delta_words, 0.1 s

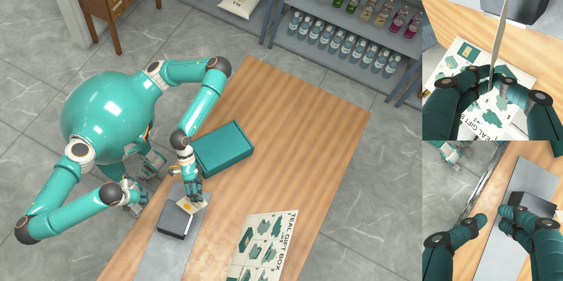R -212 1392 444, 21 95 22, 97 -24 8, 13, tips 0 -16 145, 12 15 147, -12 15 147. L 9 1365 448, 28 72 -63, 29 56 77, 0, tips 0 6 144, 12 -6 146, -12 -6 146. Base. Camera 1572, 4 89 45, 100 -4 0

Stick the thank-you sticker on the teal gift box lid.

R right 0 open 1t500500500i500500500m500500500 L down 1 away 11 tipnear 4 ccw 12 tipright 4 open 1t500484491i500515493m500514493 B500500500
